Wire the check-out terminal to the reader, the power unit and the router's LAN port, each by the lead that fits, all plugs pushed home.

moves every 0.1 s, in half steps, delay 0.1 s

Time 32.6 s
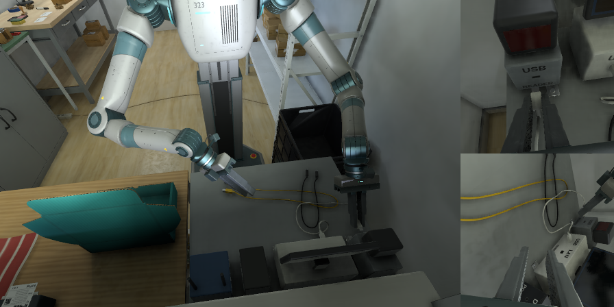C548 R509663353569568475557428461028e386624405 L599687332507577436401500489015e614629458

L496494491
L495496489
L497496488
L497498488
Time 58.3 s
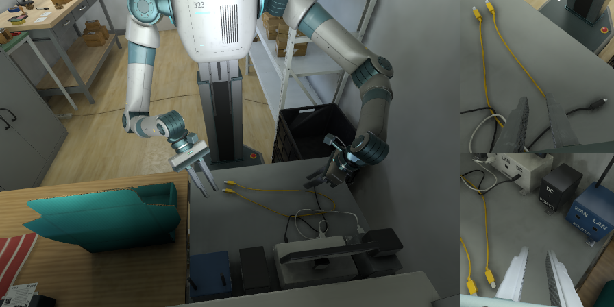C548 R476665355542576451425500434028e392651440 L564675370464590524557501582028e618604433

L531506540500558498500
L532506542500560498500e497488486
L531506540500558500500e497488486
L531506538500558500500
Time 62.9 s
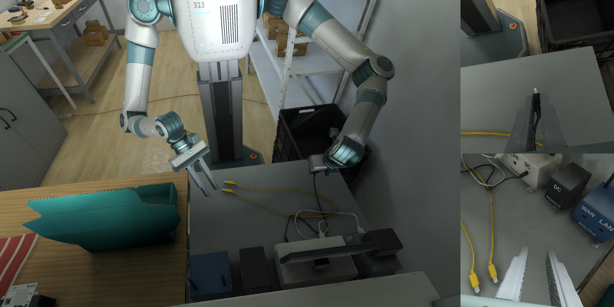C548 R477667357545577455430499429028e390650440 L573681387493590543599500516011e617602431

R501504512502492502500 L453480472500448500500
R501506514502490502500 L452480468500446500500
R501506514500488502500 L452480468500446500500
R501506514500488502500 L452482468500446500500
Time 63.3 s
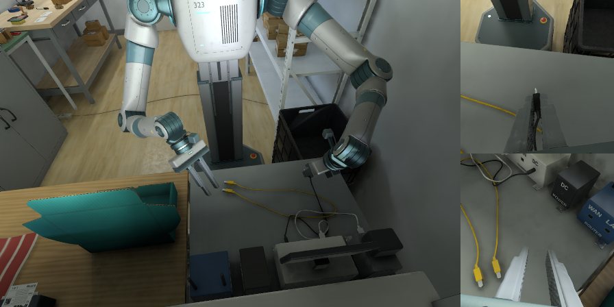C548 R477668359546578458434499425028e388649440 L565678381480590540589499546011e616604430

R501506514500488502500 L452484468498446500500
R502506516500488502500 L452486468498446500500
R502506516500488502500 L454488467498446500500
R500506516500488502500 L453490465500446502500
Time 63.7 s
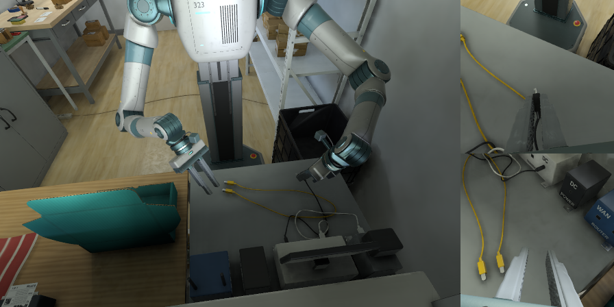C548 R477669362548579462439499420028e386648439 L557676375469590531570500571011e615605431

R499506515502488502500 L453490465500446502500
R499506515502488502500 L453490465500446500500e496506501
R501506514502488502500 L455490465500446500500
R502508516500488502500 L455490465498446500500
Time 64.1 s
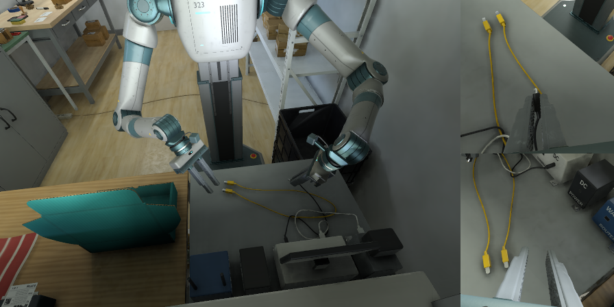C548 R477671364550580466444499417028e384647439 L550674370462590521547499588011e615607431

R502508516500488502500 L457490464498446500500
R502508516500488502500 L457492464498446500500
R499506515500488502500 L457492464500446500500
R499506515502490502500 L457496464500446502500
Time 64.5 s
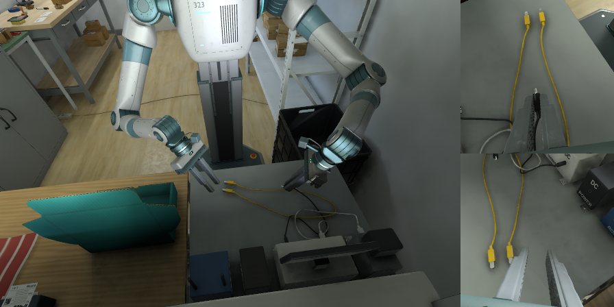C548 R478672366551581470451499413028e382646438 L542673363457590506513500599011e614609432

R501506514500490502500 L457498464500446500500
R502508516502488502500 L459500464498446500500
R502508516500488502500 L459500464498446500500
R501508514500488502500 L459500464498446500500
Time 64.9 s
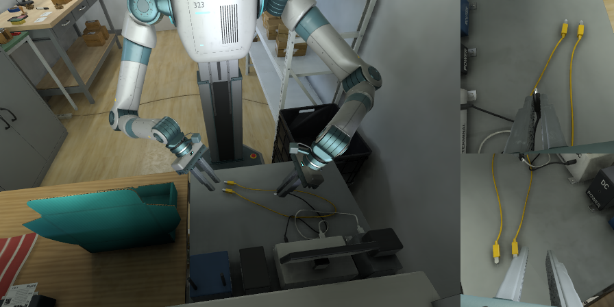C548 R478674368552582474457499410028e381645438 L535673356457590492481500598011e611612432

R502508516500488502500 L459502464500446500500
R499508515502488502500 L461500464500446500500
R499508515503488503500 L462502466500446500500
R499508515501488504500 L464502465498446500500
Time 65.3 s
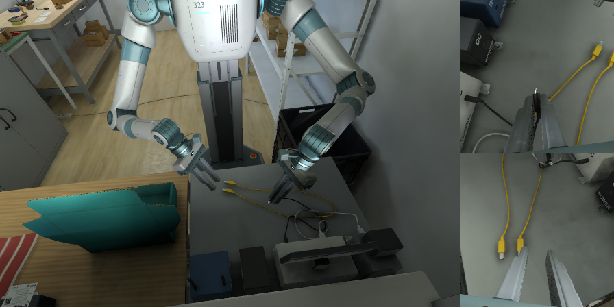C548 R478675370552582478463499407028e380644437 L529674351461590480454500589011e608615431

R502508516500488502500 L462504467498446500500
R502508516500488502500 L464504467498446500500
R501506514502490502500 L464506467500446500500
R501506514500490502500 L464510467500446500500
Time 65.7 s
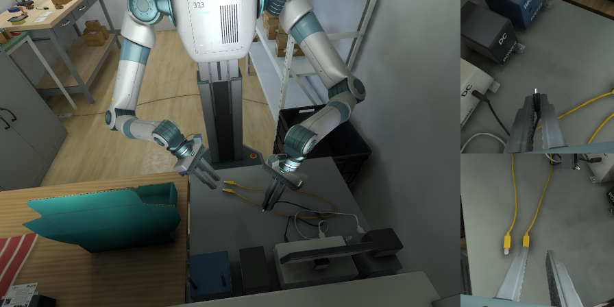C548 R478677373552583482470499405028e379644436 L522675345469590469429500570011e601620429

R501506512500490502500 L466512467500446500500
R501506512500490502500 L466512467498446500500e431526476
R501506512500492502500 L466512467498446500500
R501506512500492502500 L464512469500446500500
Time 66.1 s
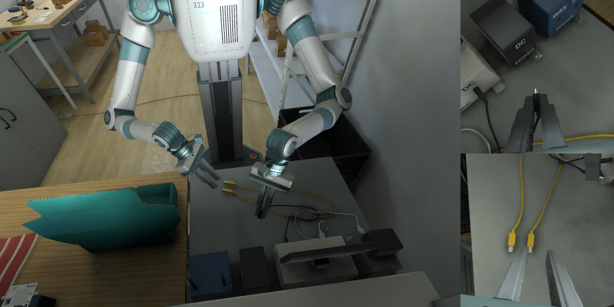C548 R479678375552584486475499403028e379643436 L516677338480590461410499544011e590625426

R500506510500492502500 L467512470500446500500
R500504508 L467512470500448498500
R500502508502494500500 L469514472498450498500
R502502510502494500500 L473514469498454498500
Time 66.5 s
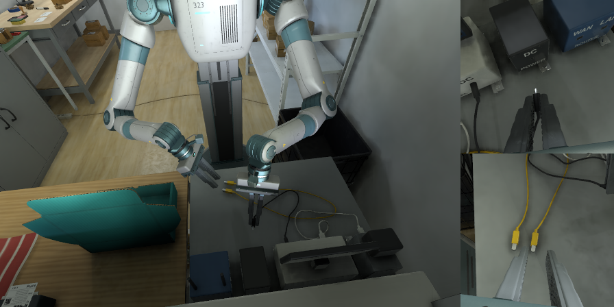C548 R479679376552584488479499402028e379643435 L511680333493590457401499514011e576629422

R502502508500494502500 L478516464500458500500
L486520456500470500500
L494520454
R501498504500500500500 L501514467
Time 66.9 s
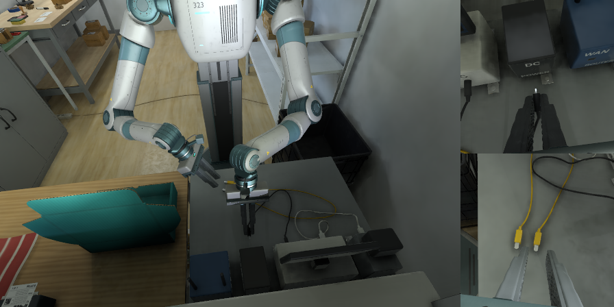C548 R479680377552585490482500402028e379642435 L507683326504590457400500491011e563630419

L503504485498498500500
L502498498
hold
hold
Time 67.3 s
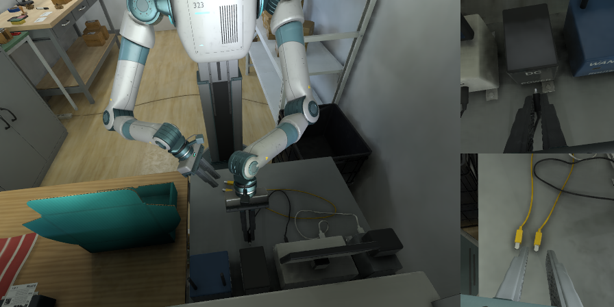C548 R479680377552585490482500402028e378642435 L507685323504590456401500489011e559629417

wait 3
R502498502 L502498502
hold
hold
L502498500
R502498502 L501498496
L501496494
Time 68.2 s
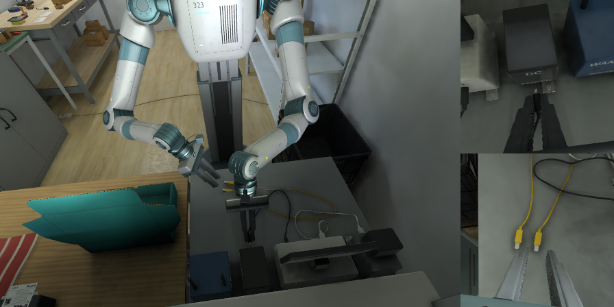C548 R479680377552585490482500402028e379642435 L507685322504590456401500489011e559629417

L500496492
L502498489
L502498489
L502498489
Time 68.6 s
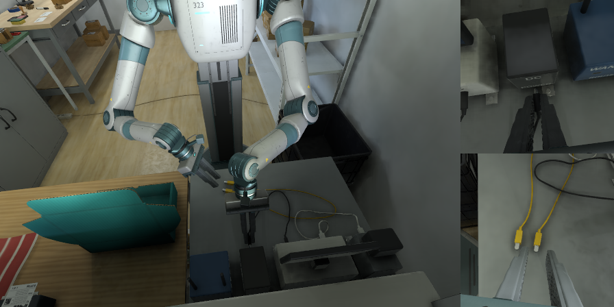C548 R479680377552585490482500402028e379642435 L507685320504590456401500490011e558628416

L502498489
L502498489
L502498489
L500496492
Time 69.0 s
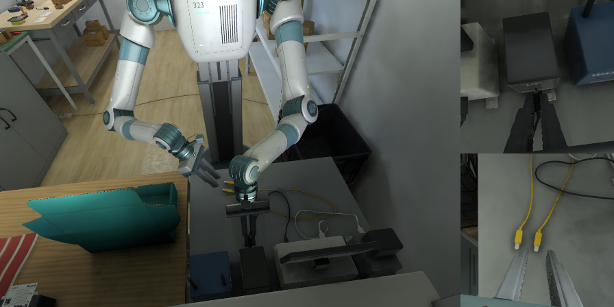C548 R479680377552585490482500402028e379642435 L507685318504590456401500489011e557627415

L502496491
L502496489
L503496487
L503496487
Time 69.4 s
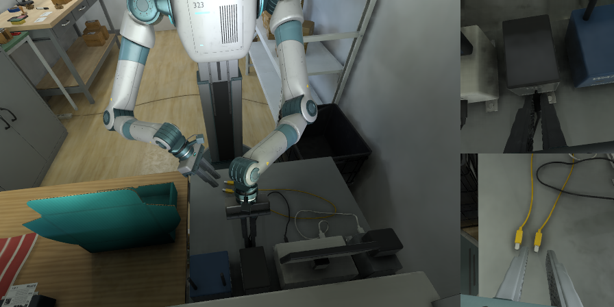C548 R479680377552585490482500402028e379642435 L507685317504590457401500489010e556626414

L503496485
L503496485
L502496483496500499500
L503496485
